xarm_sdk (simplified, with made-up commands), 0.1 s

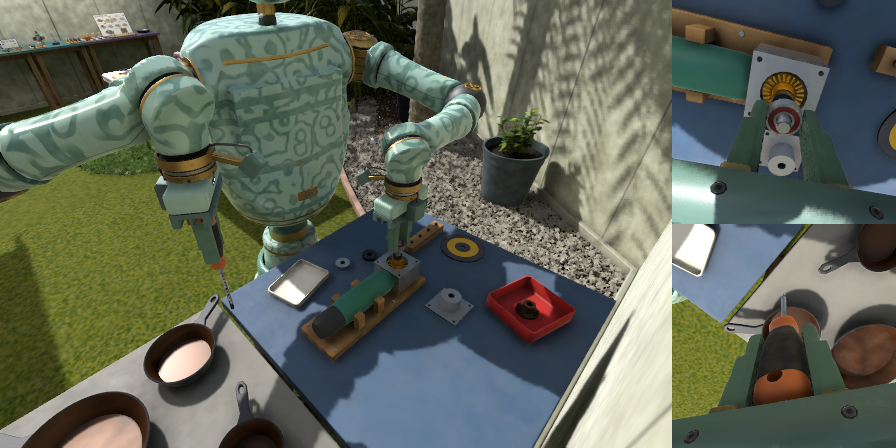R 399 -308 271, -1 -3 -100, 88 -47 1, 30. L 437 42 122, 0 0 -100, -11 99 0, 27. Base. Camera 830 -385 585, -67 46 -58, 60 80 -5
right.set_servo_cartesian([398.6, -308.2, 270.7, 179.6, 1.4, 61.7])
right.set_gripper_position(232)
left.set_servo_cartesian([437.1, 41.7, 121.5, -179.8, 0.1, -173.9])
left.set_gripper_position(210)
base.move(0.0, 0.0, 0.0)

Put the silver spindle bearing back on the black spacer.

right.set_servo_cartesian([398.6, -308.0, 270.9, 179.6, 1.4, 61.7])
right.set_gripper_position(0)
left.set_servo_cartesian([436.8, 41.3, 119.3, -179.8, 0.1, -173.9])
left.set_gripper_position(133)
